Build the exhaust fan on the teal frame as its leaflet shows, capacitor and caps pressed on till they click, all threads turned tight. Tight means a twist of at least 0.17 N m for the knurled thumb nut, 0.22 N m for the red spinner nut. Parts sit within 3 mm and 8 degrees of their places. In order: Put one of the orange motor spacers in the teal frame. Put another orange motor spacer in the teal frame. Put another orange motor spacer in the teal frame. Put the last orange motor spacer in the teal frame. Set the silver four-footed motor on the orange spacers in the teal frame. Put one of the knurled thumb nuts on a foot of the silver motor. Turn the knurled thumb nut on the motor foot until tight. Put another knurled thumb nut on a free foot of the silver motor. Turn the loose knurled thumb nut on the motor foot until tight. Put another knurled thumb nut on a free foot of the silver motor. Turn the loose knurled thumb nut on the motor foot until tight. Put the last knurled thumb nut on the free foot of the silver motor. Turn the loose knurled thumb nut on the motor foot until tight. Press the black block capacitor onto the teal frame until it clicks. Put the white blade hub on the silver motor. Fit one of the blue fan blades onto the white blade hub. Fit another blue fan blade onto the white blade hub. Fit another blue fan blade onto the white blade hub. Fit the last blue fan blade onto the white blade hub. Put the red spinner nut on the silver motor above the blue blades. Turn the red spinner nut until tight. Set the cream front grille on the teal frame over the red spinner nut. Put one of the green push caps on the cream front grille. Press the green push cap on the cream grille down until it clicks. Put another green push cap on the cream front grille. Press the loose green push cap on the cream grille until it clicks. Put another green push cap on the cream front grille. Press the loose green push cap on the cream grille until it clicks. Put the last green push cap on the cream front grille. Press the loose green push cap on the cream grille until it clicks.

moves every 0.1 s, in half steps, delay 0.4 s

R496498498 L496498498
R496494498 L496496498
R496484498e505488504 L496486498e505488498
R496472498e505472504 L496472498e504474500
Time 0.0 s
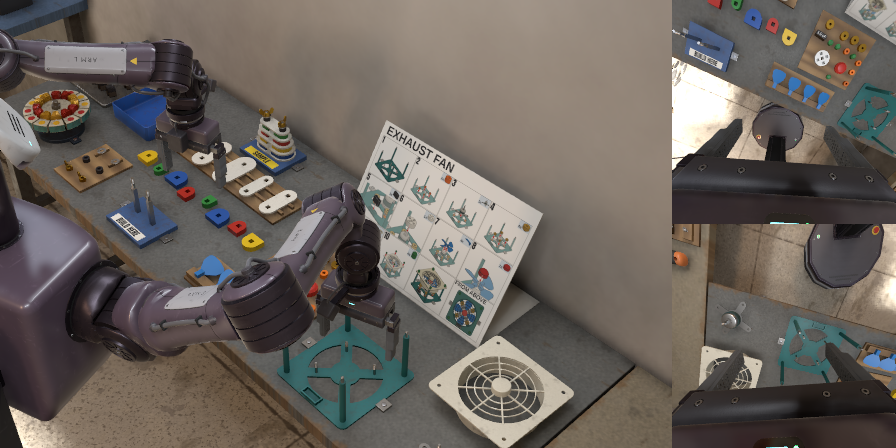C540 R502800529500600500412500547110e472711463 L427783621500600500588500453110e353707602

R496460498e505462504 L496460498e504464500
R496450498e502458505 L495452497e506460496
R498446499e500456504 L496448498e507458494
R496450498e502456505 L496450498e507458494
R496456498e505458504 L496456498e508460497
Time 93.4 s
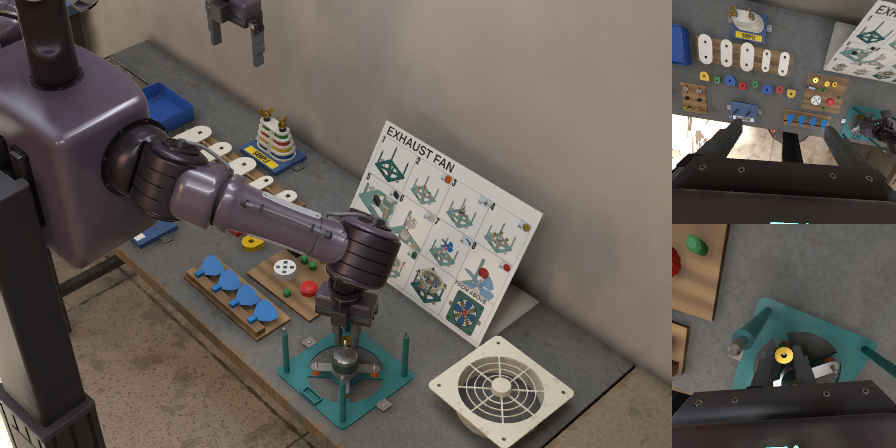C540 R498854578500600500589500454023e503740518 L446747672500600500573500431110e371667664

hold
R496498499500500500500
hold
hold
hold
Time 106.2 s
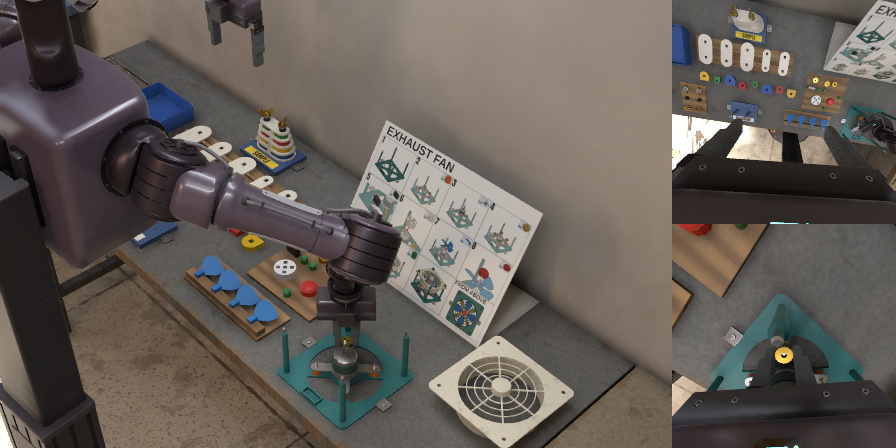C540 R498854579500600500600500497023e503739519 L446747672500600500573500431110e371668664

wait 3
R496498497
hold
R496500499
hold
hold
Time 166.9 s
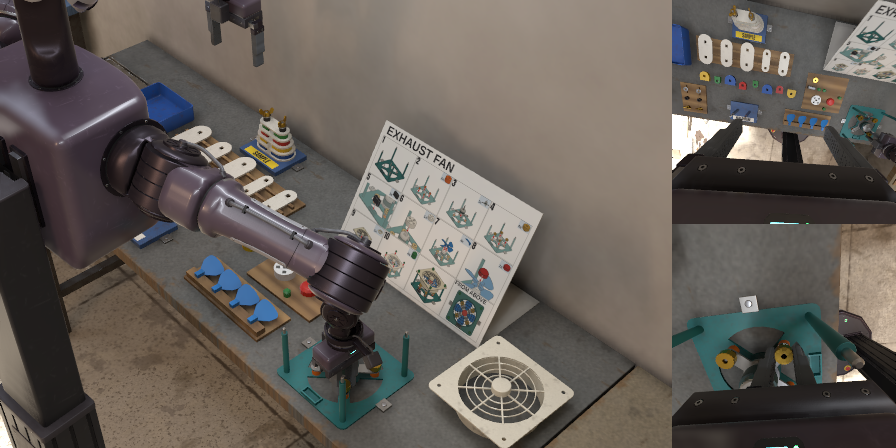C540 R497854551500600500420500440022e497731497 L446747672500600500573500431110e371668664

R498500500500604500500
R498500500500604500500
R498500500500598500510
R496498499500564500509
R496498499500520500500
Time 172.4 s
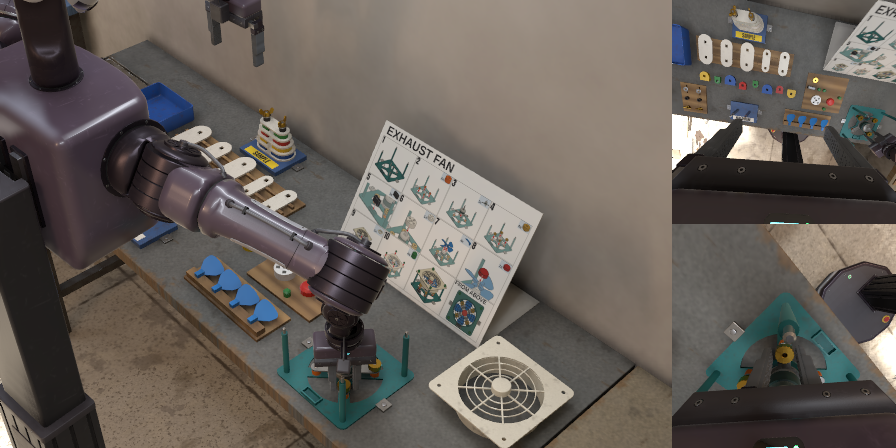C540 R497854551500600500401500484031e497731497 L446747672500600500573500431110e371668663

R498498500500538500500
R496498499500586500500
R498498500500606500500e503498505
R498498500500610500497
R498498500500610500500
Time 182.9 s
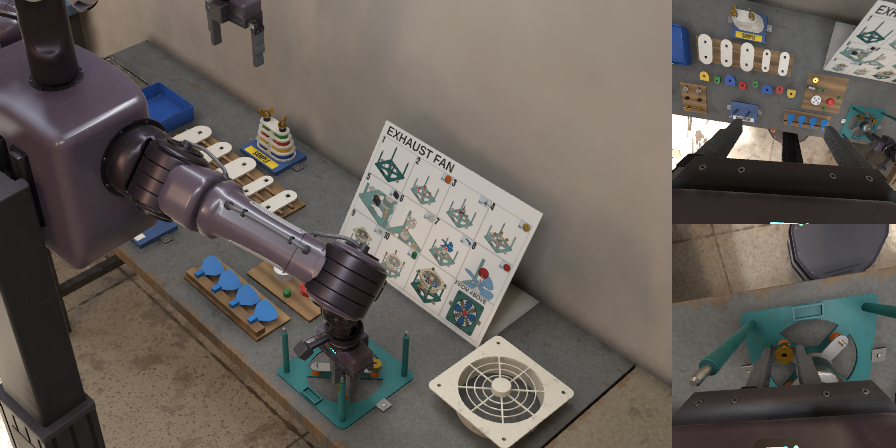C540 R497854550500600500438500579031e496732496 L446747672500600500573500431110e371668664

R496498499500392500500
R496498499500392500500
R498498500500390500500
R498498500500398500490
R498498500500434498500
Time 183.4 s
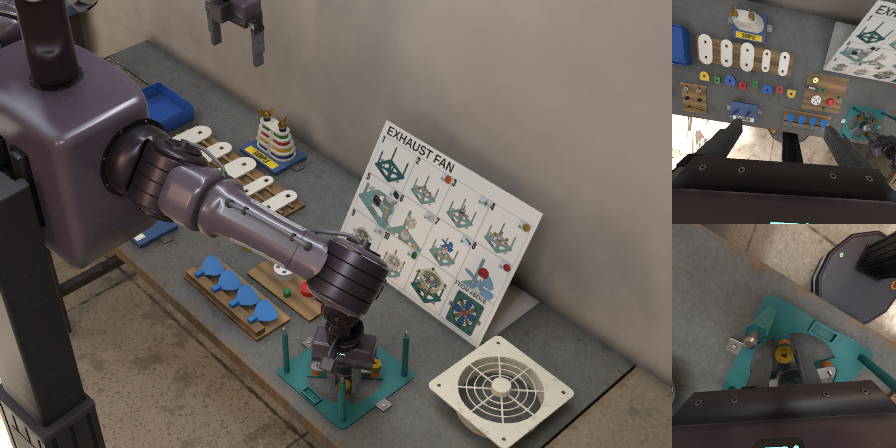C540 R497854551500600500401500515031e497731497 L446747672500600500573500431110e371667664

R498498500500480498500
R496498499500538500500e505498507
R496498499500584500500
R498498500500604500500
R498498500500608500497
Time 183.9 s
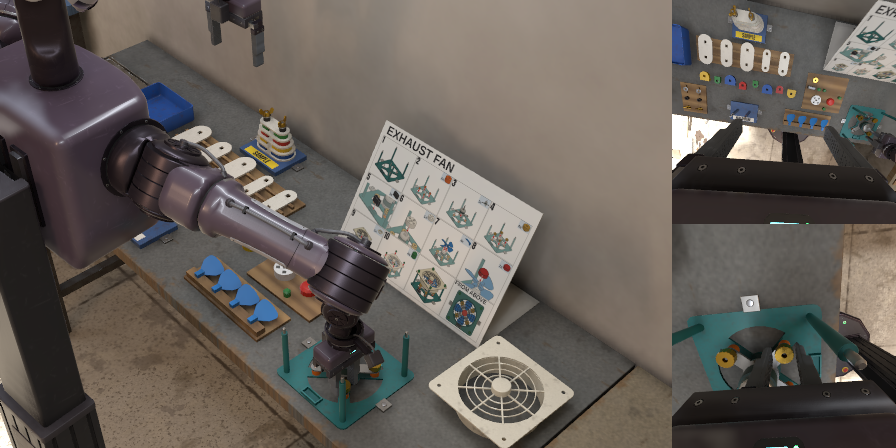C540 R497854551500600500427500432031e497731497 L446747672500600500573500431110e371667664

R498498500500610500500
R498498500500610500500
R498498500500608500500
R498498500500602500508
R498498500500568500500
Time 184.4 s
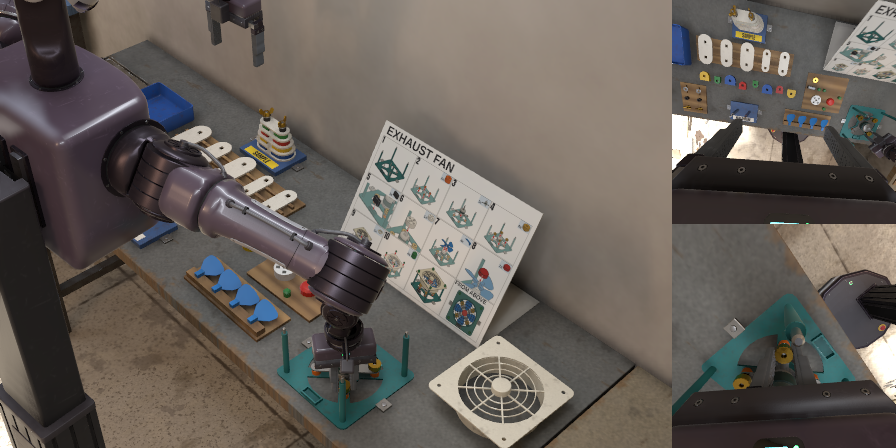C540 R497854550500600500400500497023e497731497 L446747672500600500573500431110e371668664

R498498500500520500500
R498498500500462498500e505496507
R498498502500414498500
R498498502500394500500
R496498499500392500500
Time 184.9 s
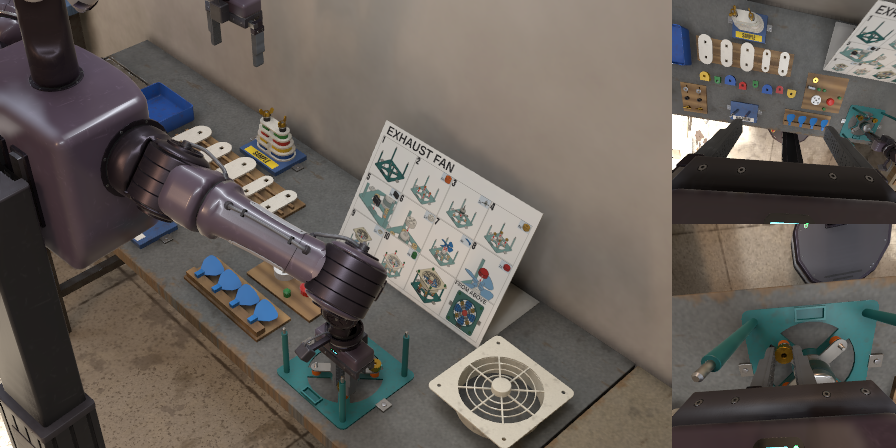C540 R497854550500600500436500577023e496732496 L446747672500600500573500431110e371668664

R496498499500392500500
R496498499500392500500
R498498500500392500500
R498498500500398500490e506498511
R496500499500432500500
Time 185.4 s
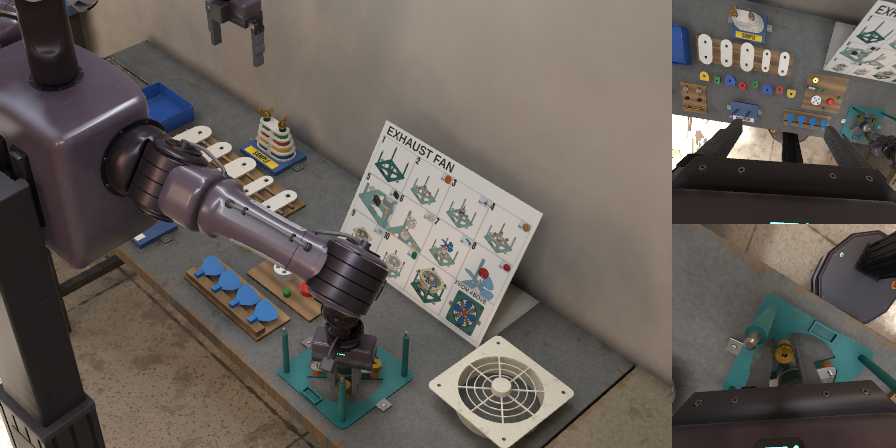C540 R497854551500600500401500515031e496731497 L446747672500600500573500431110e371668664

R498498500500480498500
R498498500500538498500
R498498500500586500500
R496498499500606500500
R496498499500608500500
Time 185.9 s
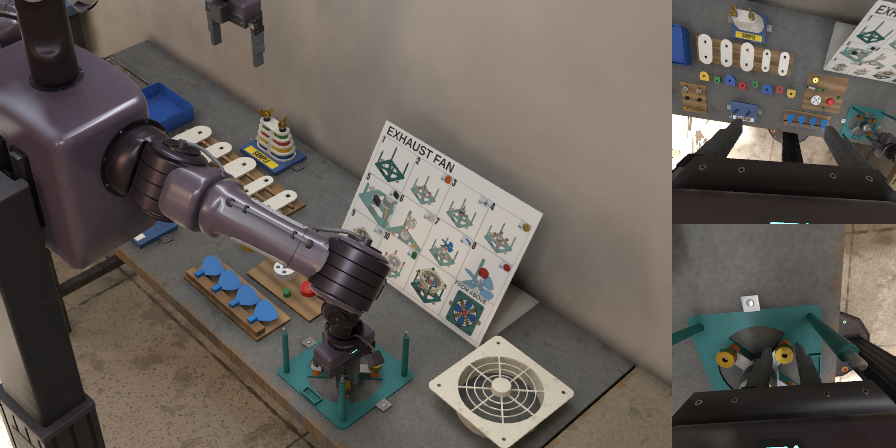C540 R497854551499600500427500432031e497730498 L446747672500600500573500431110e371668664

R498498500500608500500
R498498500500608500500e503502507
R498498500500608500500
R498498500500602500508
R498498500500566500500
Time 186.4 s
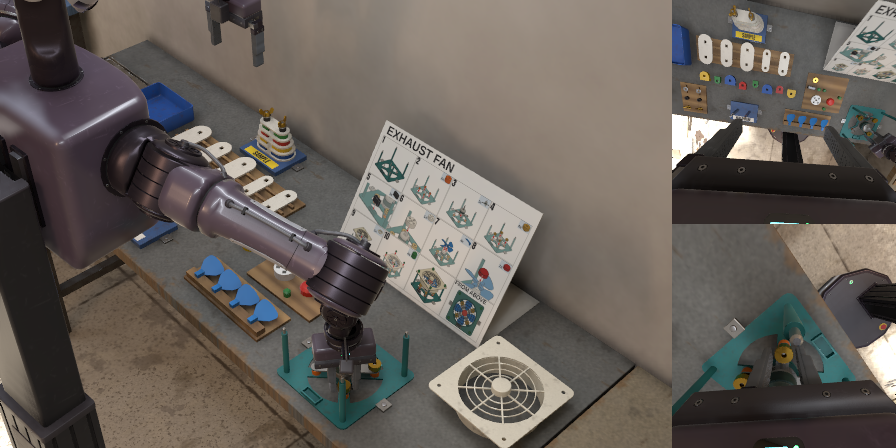C540 R497854551500600500400500497027e496731497 L446747672500600500573500431110e371668664

R498498500500522500500
R498498500500464500500
R498498500500414500500
R498498500500394500500
R496498501500392500500
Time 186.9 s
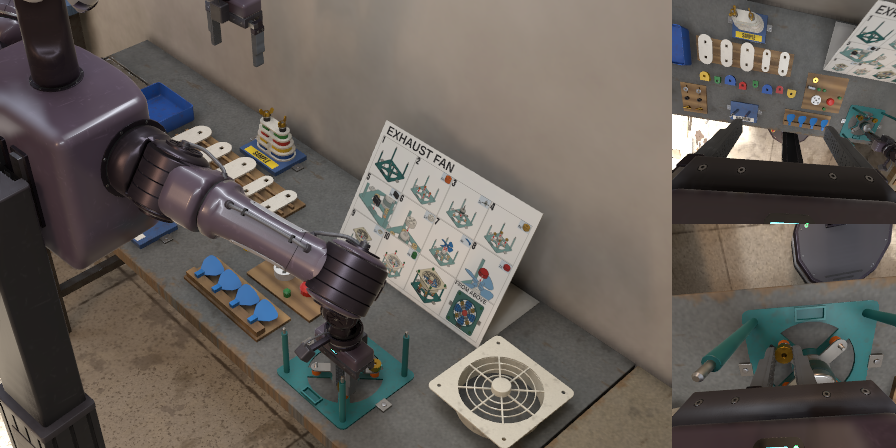C540 R497854550500600500435500576023e496731496 L446747672500600500573500431110e371668663

R496498501500390500500
R496498499500390500500e507496509
R498498500500392498500
R498498500500398498490
R496500497500434500500
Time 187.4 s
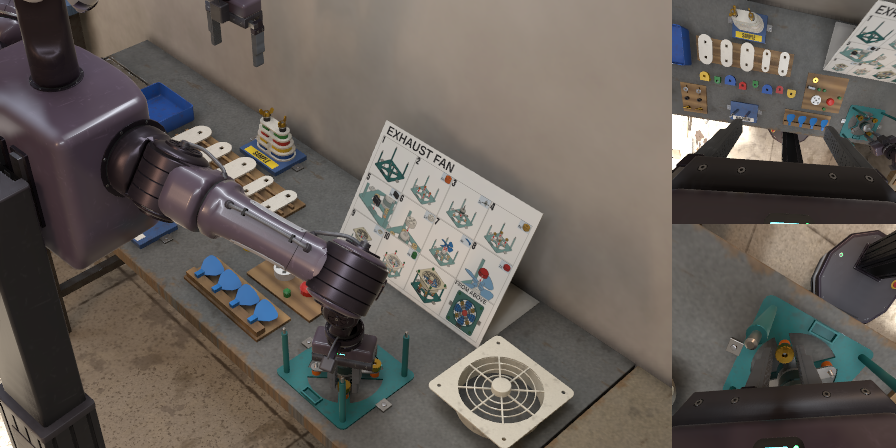C540 R497854551500600500401500515031e496731497 L446747672500600500573500431110e371668663

R498498500500480500500
R498498500500538500500
R498498500500584500500
R498498502500606500497
R498498502500610500500
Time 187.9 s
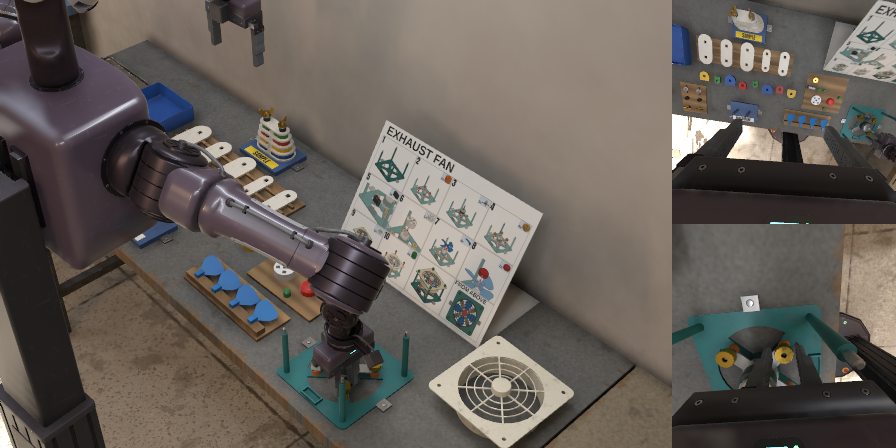C540 R497854550500600500427500432031e497730497 L446747672500600500573500431110e371668663

R498498502500608500500e502500502
R498498502500608500500
R498498502500608500500
R498498500500602500508
R498498500500568500500
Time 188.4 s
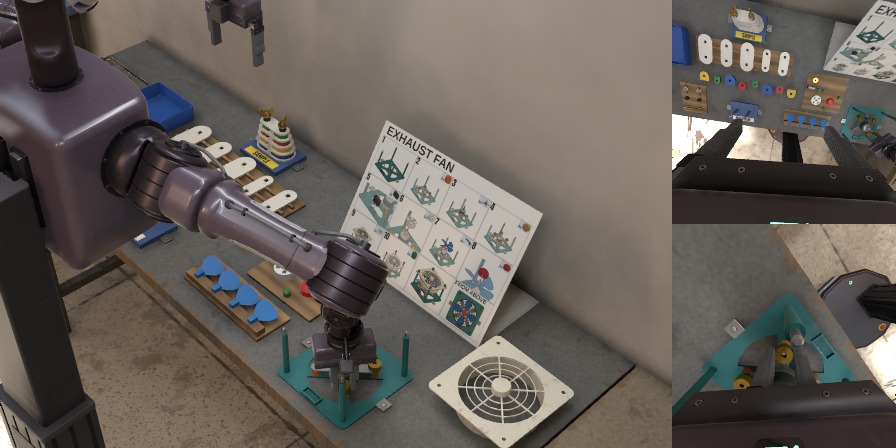C540 R497854550500600500400500497023e496731497 L446747672500600500573500431110e371668663

R498498500500522498500
R498498500500462498500
R498498500500414500500
R498498500500394500500e507496509
R496500499500390500500
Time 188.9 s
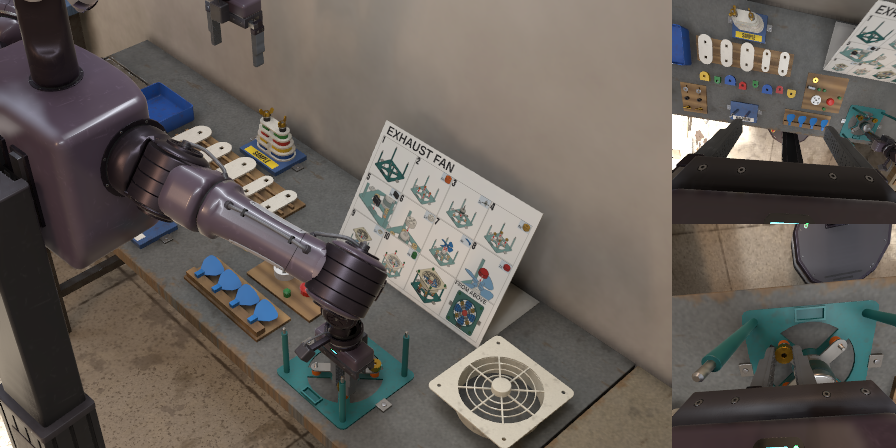C540 R497854550500600500436500577023e496732496 L446747672500600500573500431110e371668664

R496498501500390500500
R496498499500392500500
R496498499500392500500
R498498500500398500490
R498498500500434498500
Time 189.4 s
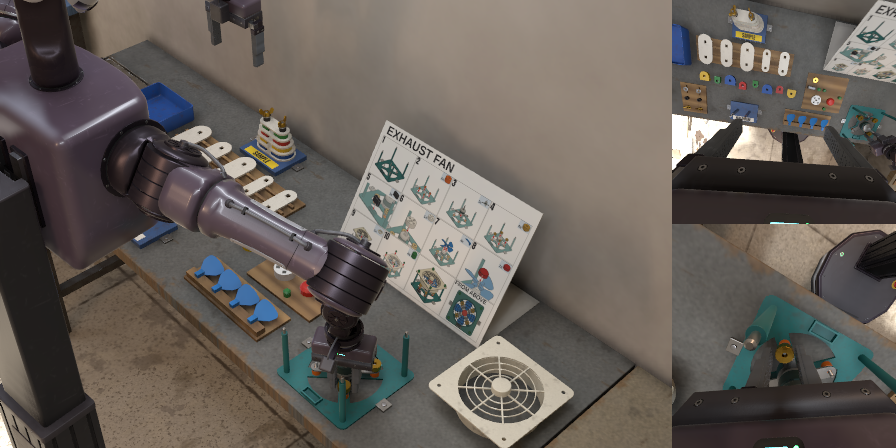C540 R497854551500600500401500515031e497731497 L446747672500600500573500431110e371668664

R498498500500480498500
R496500499500538500500
R498498500500586500500e503500507
R498498500500606500500
R498498500500608500500
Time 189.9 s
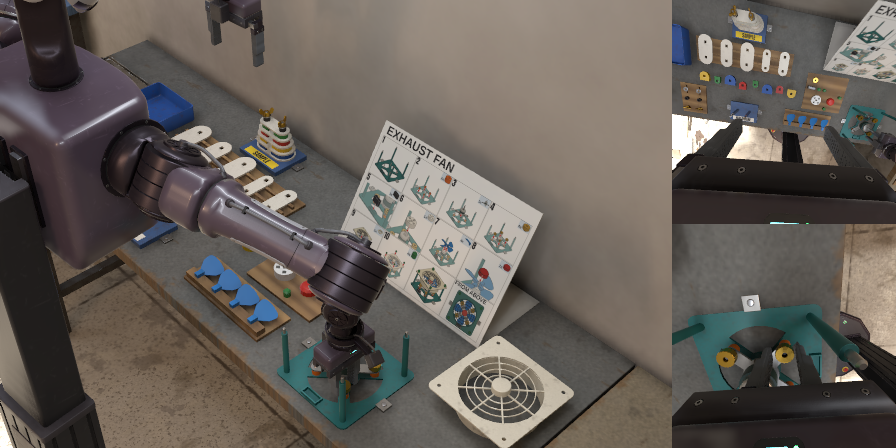C540 R497854551500600500427500432031e497731497 L446747672500600500573500431110e371668664

R498498500500608500497
R498498500500608500500
R498498500500610500500
R498498500500602500508
R498498500500566500500
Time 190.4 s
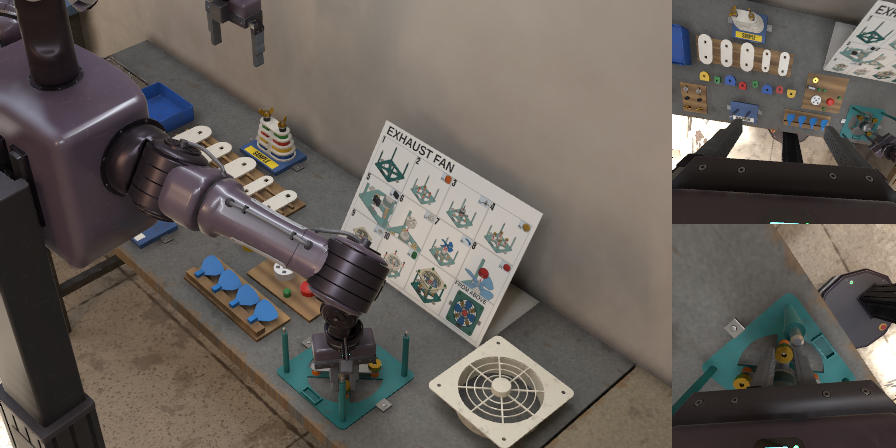C540 R497854551500600500400500497023e497731497 L446747672500600500573500431110e371667664

R498498500500528500500
R498498500500508500500
R498498500500502500500
hold
hold
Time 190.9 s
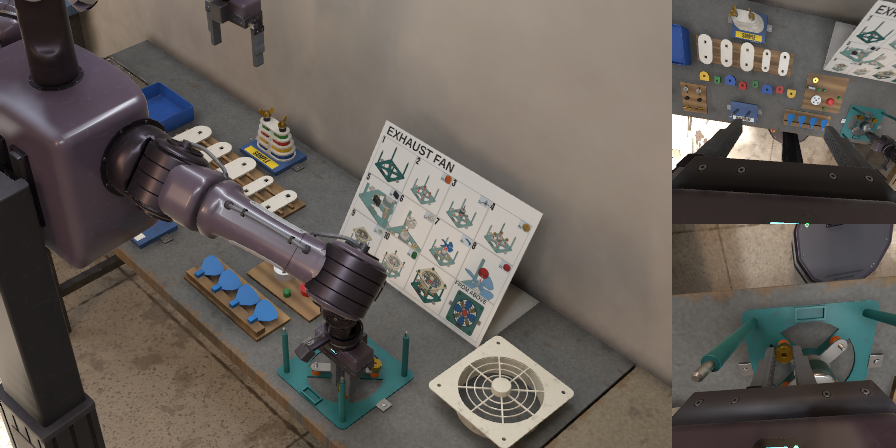C540 R497854551500600500435500576023e496732496 L446747672500600500573500431110e371667664

hold
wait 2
R496498499500454500500
R496498499500408500500e507496509
R498498500500392500500
R498498502500392500500
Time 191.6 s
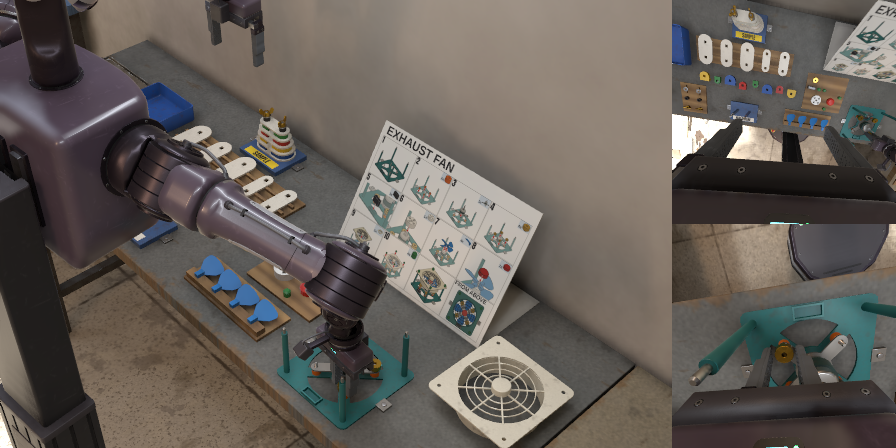C540 R497854551500600500438500579031e496732496 L446747672500600500573500431110e371667664

R496500499500392500500
R498498500500392500500
R498498500500390500500
R496498499500398500490
R498498500500434498500
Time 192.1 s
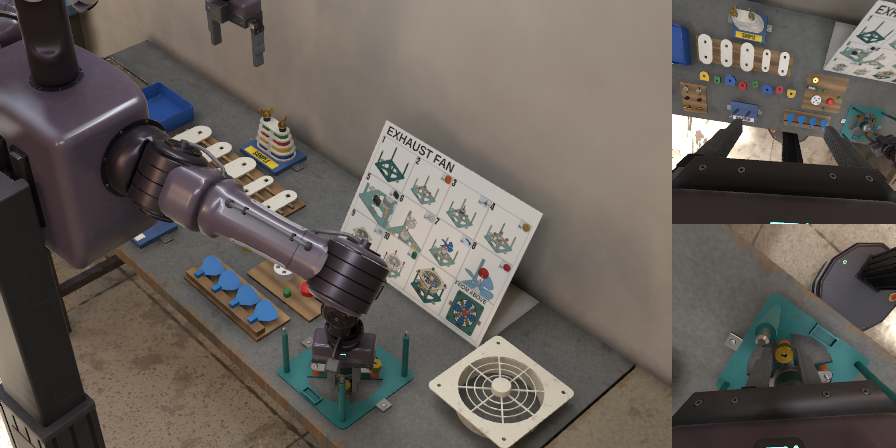C540 R497854551500600500400500505031e497731497 L446747672500600500573500431110e371668664

R498498500500478498500
R498498500500538500500
R498498500500586500500e503500505
R498498500500604500500
R498498500500608500497
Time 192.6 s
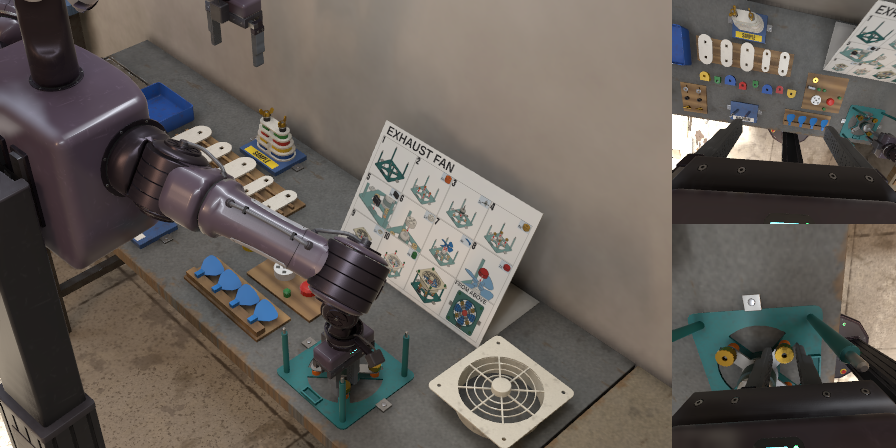C540 R497854551500600500428500431024e497731497 L446747672500600500573500431110e371668664

R498498500500610500500
R498498500500610500500
R498498500500608500500
R498498500500602500508
R498498500500568500500
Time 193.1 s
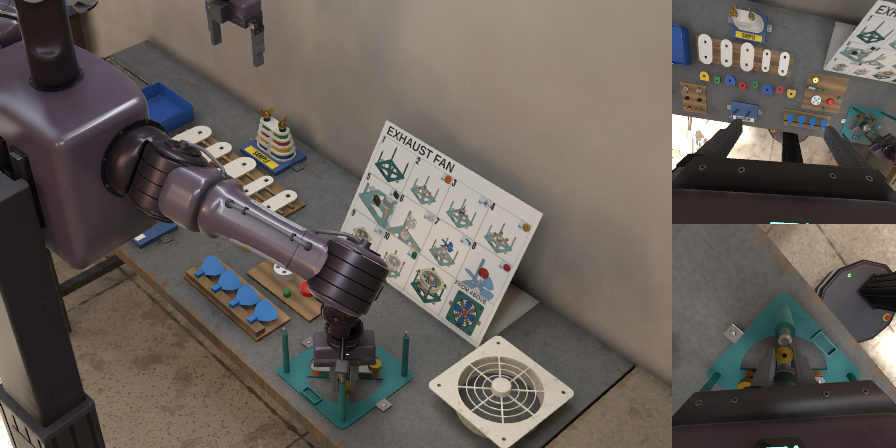C540 R497854550500600500400500507023e497731497 L446747672500600500573500431110e371668663

R498498500500520500500
R498498500500462500500e507496509
R498498502500414500500
R498498502500394500500
R494498499500392500500
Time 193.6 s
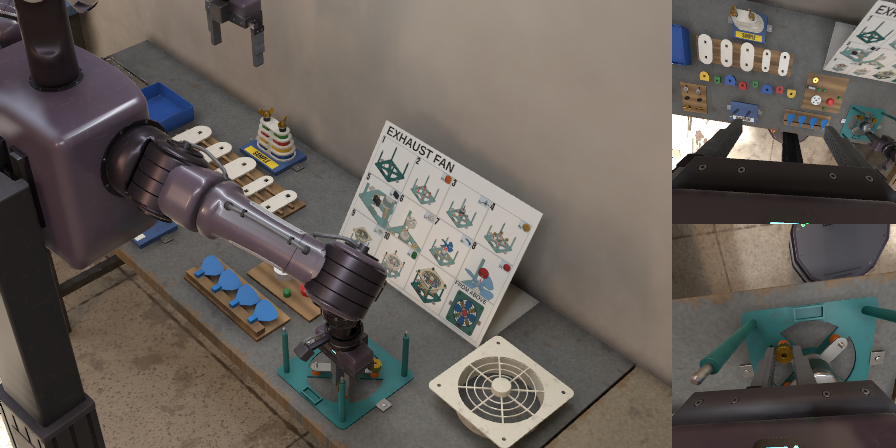C540 R497854550500600500437500577023e496732496 L446747672500600500573500431110e371668663

R496498499500392498500
R496498499500390498500
R498498500500390500500
R498498500500398500490
R498498500500434500500e507494509
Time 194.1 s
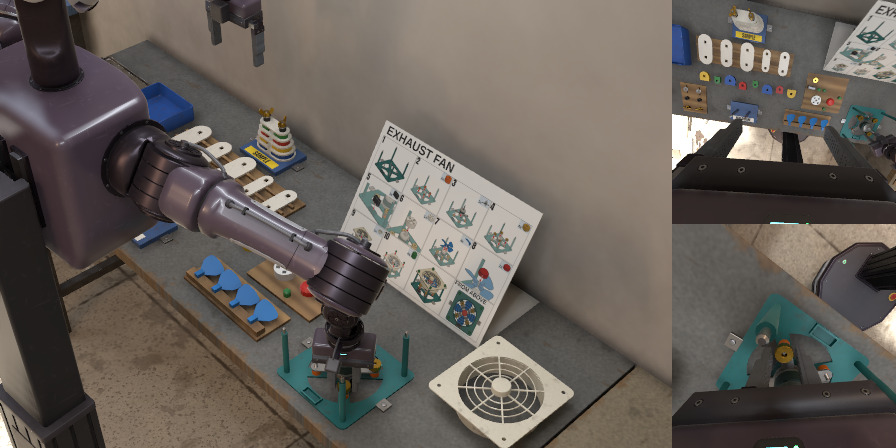C540 R497854551500600500400500505031e497731497 L446747672500600500573500431110e371668663

R498498500500480500500
R498498502500538500500
R498500500500586498500
R498500500500606500500
R498498500500608500497
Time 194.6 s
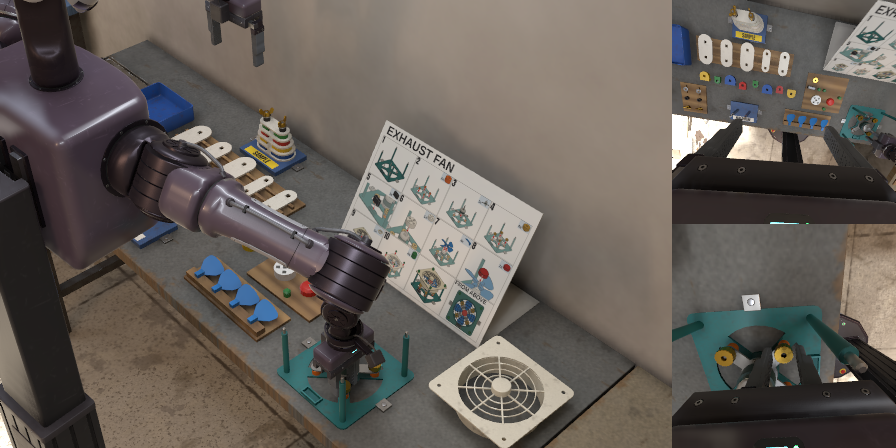C540 R497854551500600500428500431028e497730497 L446747672500600500573500431110e371668663

R498498500500608500500
R498498500500608500500
R498498500500610500500
R498498500500602500508
R498498500500566500500
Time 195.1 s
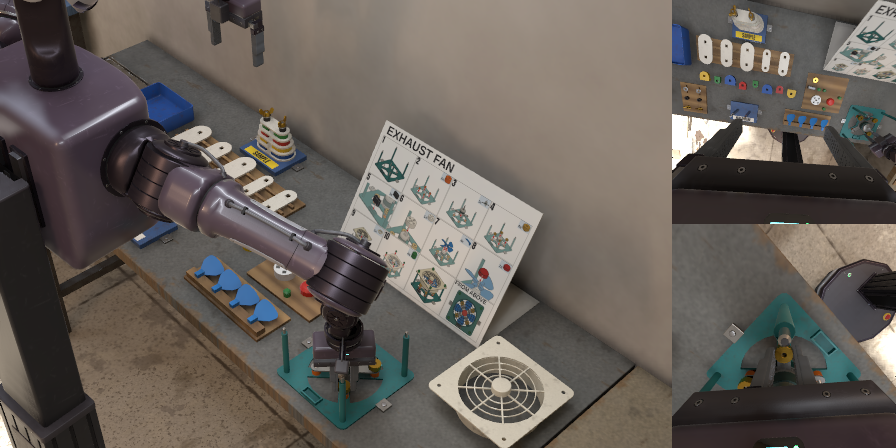C540 R497854551500600500400500507023e497731497 L446747672500600500573500431110e371668664

R498498500500522500500
R498498500500462500500e506498511
R496498499500414500500
R498498502500394500500
R496498499500392500500
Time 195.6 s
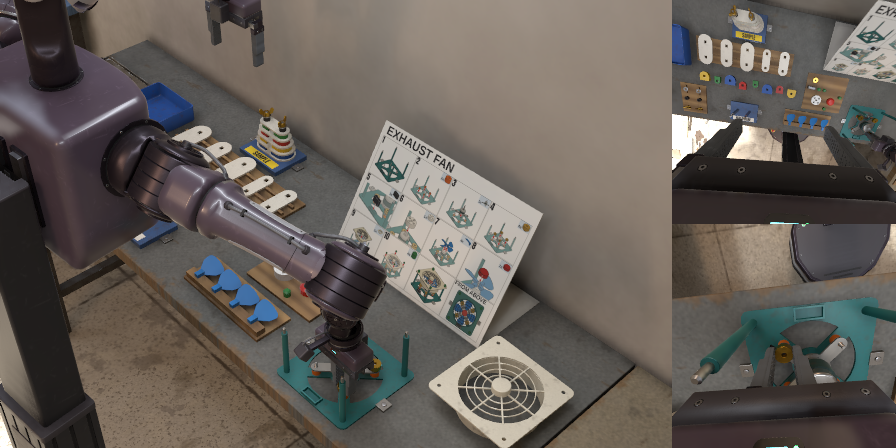C540 R497854551500600500436500577024e496732496 L446747672500600500573500431110e371668664

R496498499500392500500
R496498499500392500500
R498500500500390498500
R498500500500398498490
R496498499500434500500e507494509
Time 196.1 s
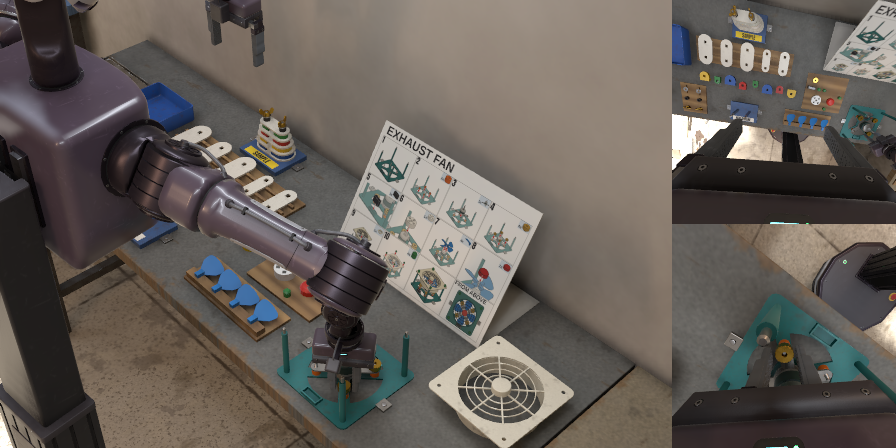C540 R497854551500600500400500505031e497731497 L446747672500600500573500431110e371668664

R498498502500478500500
R500498502500538500500
R496498499500586500500
R498498500500606498500
R498498500500608500497
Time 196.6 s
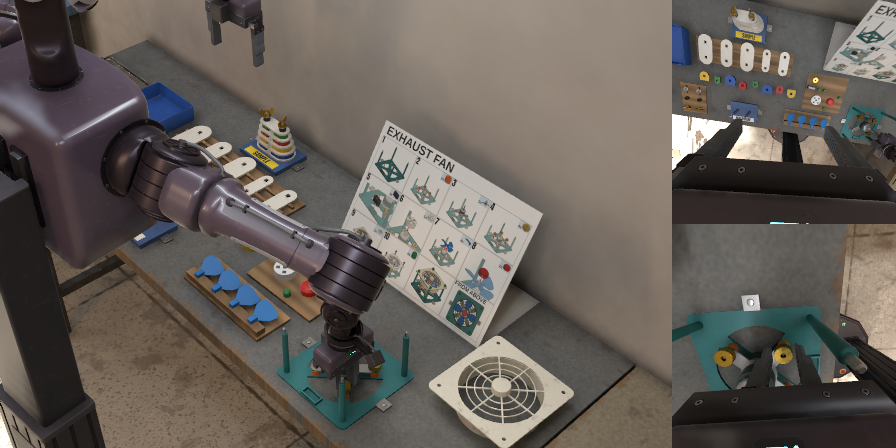C540 R497854550500600500428500431031e497730497 L446747672500600500573500431110e371668664

R498498500500610500500
R498498500500608500500
R498498500500608500500
R498498500500602500508
R498496500500568500500
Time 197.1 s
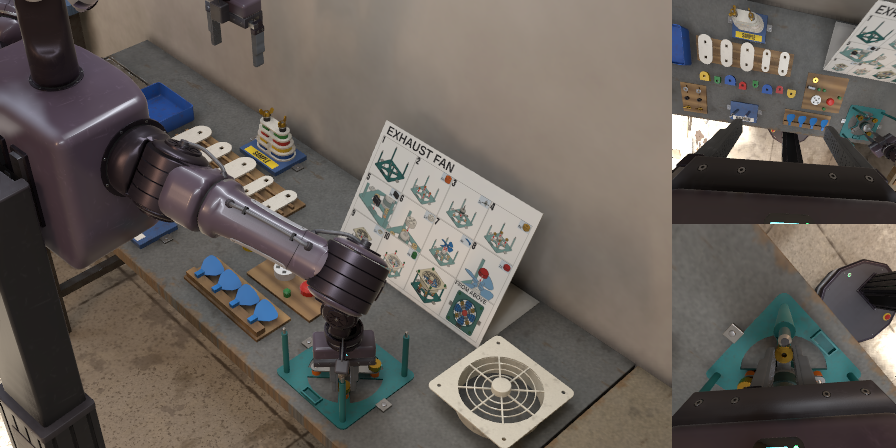C540 R497854551500600500400500507023e497731497 L446747672500600500573500431110e371668664

R498496500500522500500
R498496500500462500500e507496509
R496498501500414500500
R496498501500394500500
R496500497500398500490
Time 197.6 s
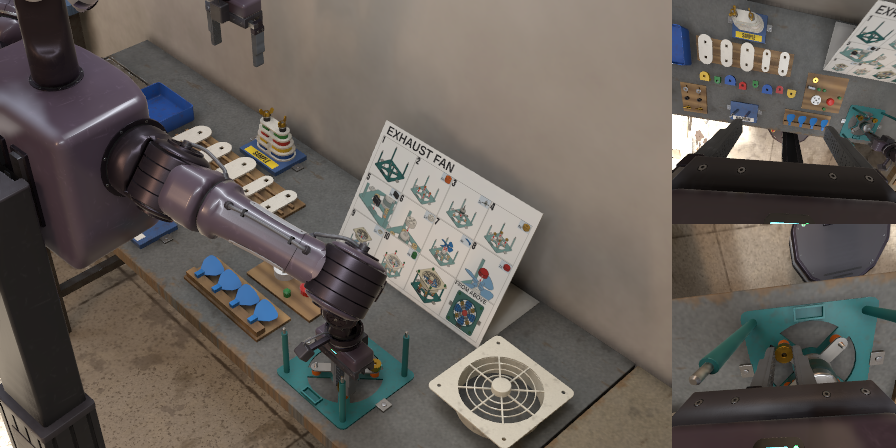C540 R497854551500600500436500577027e496732496 L446747672500600500573500431110e371668664

R498500500500432500500
R498498500500478498500
R496498499500538498500
R498498500500586500500
R498498500500606500497
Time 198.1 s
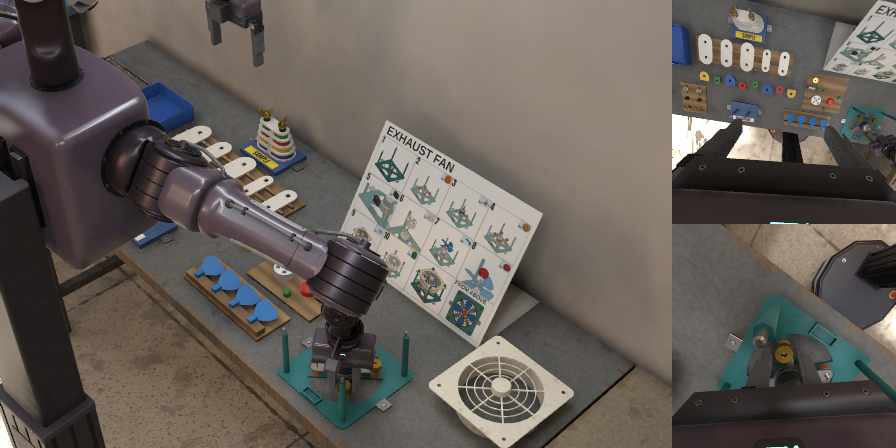C540 R497854551500600500401500511031e497731497 L446747672500600500573500431110e371668663

R498498500500602500508
R496498499500568500500
R496498499500530500500
hold
hold
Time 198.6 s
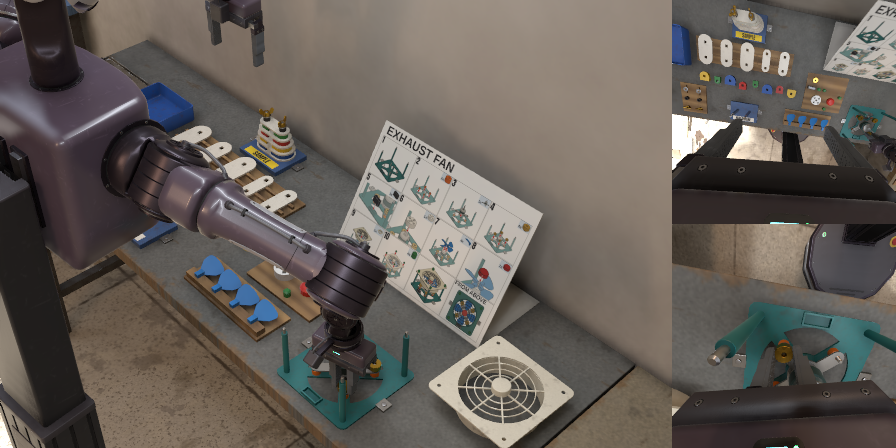C540 R497854551500600500422500563023e496732496 L446747672500600500573500431110e371668663

R498498500
hold
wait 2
R498498500500454500500e507494509
R498498500500408500500
R498498502500392500500
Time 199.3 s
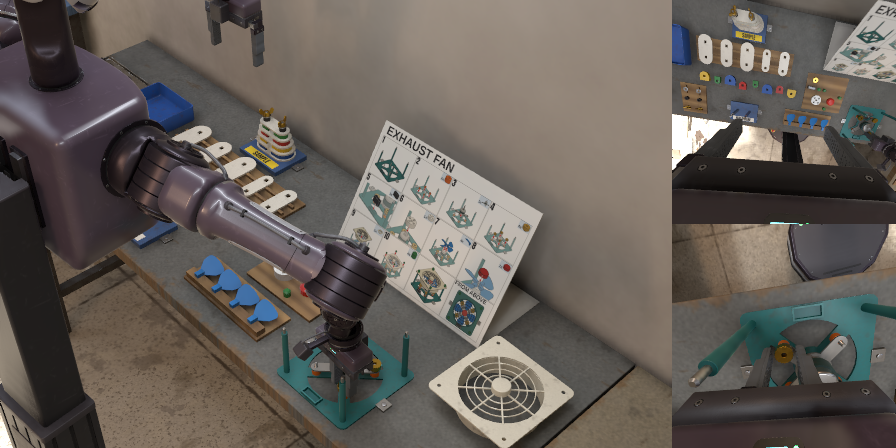C540 R497854550500600500438500579031e496732496 L446747672500600500573500431110e371668663

R496498499500392500500
R496498499500392500500
R496498499500392498500
R498498500500390498500
R498498500500398500469
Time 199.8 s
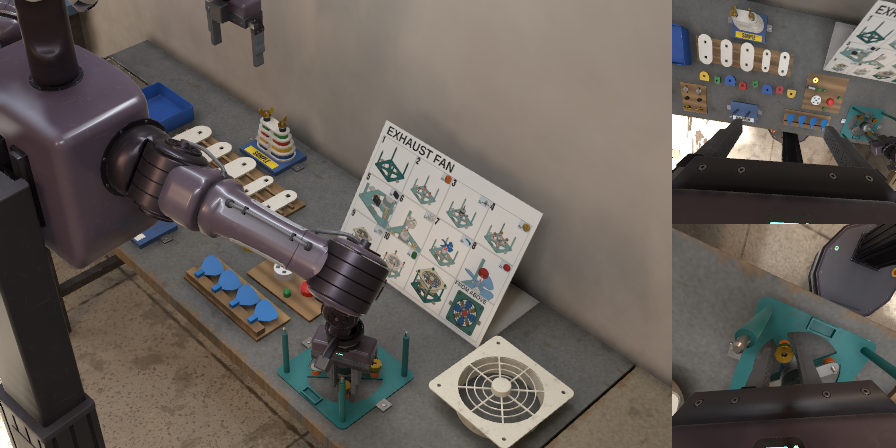C540 R497854551500600500403500525031e497731497 L446747672500600500573500431110e371667664

R498498500500434500500
R498498500500472500500
R496498499500492500500
hold
hold
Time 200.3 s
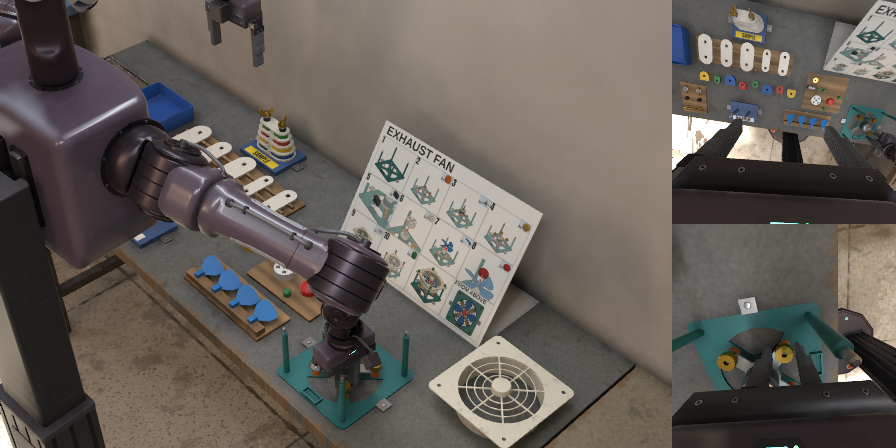C540 R497854551500600500425500434031e497731497 L446747672500600500573500431110e371667664

hold
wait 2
R498498500500518500500
R498498500500538500500
R498498500500544500500
R498498500500544500500e505498507
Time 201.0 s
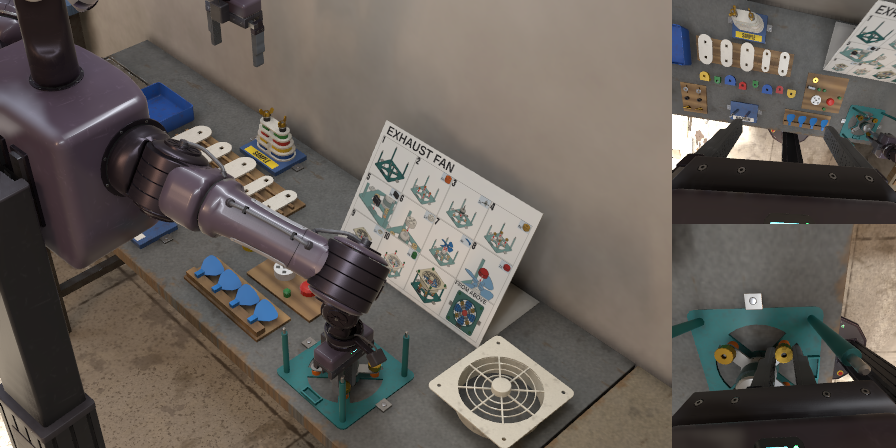C540 R497854550500600500429500429022e497731497 L446747672500600500573500431110e371667664

R498498500500544500500
R498498500500544500500
R498498500500544500500
R498498500500544500500
R498498500500544500500
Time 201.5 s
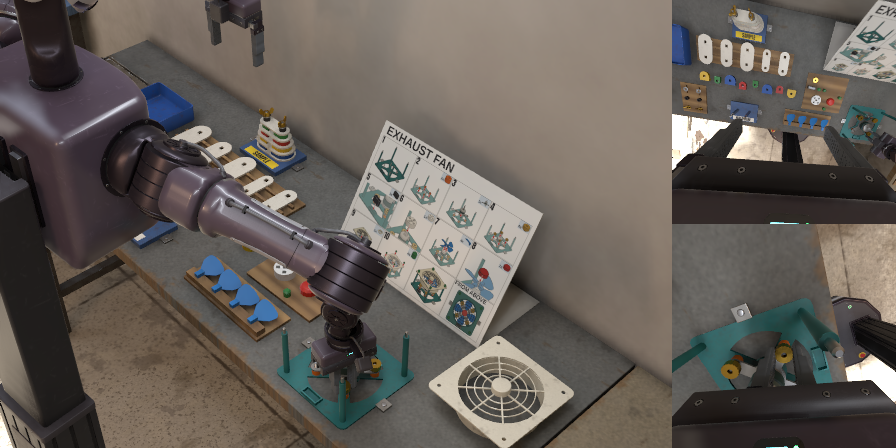C540 R497854550500600500409500458022e497731497 L446747672500600500573500431110e371668664

R498498500500544500500
R498498500500544500500
R498498500500544500500
R498498500500544500500
R498498500500544500500
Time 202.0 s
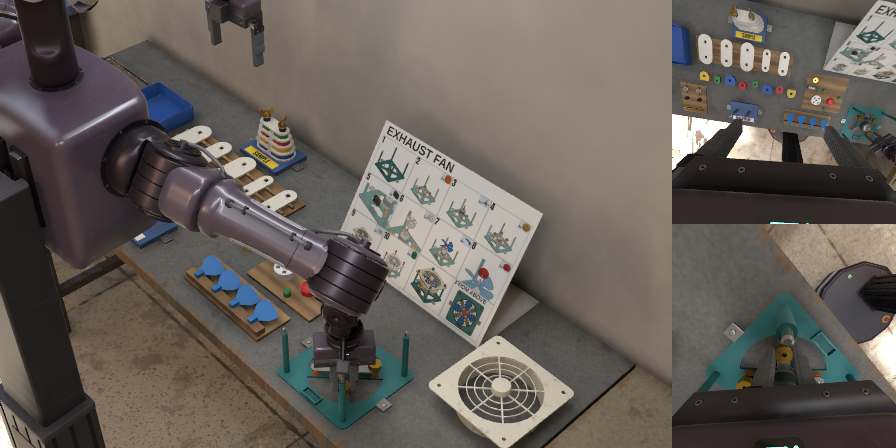C540 R497854550500600500400500499022e497731497 L446747672500600500573500431110e371668664

R498498500500544500500
R498498500500544500500
R498498500500546500500
R498498500500544500500
R498498500500534500500
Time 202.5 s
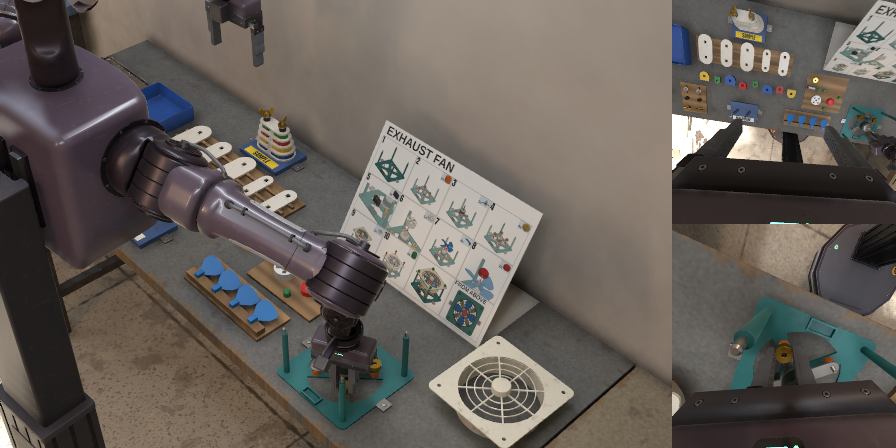C540 R497854550500600500408500540022e496731496 L446747672500600500573500431110e371668664

R498498500500522500500
R498498500500492500500
hold
hold
hold
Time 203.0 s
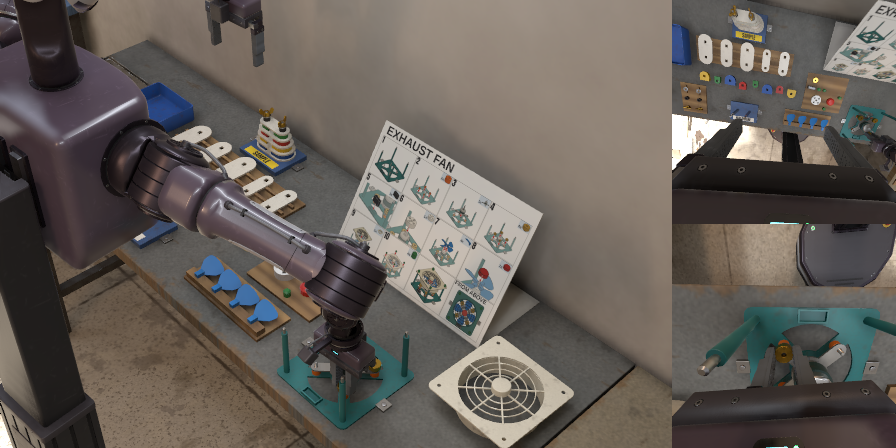C540 R497854551500600500427500569022e496732496 L446747672500600500573500431110e371668664

hold
R496498499500498498510
R496498499500498498509
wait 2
R498498500
hold
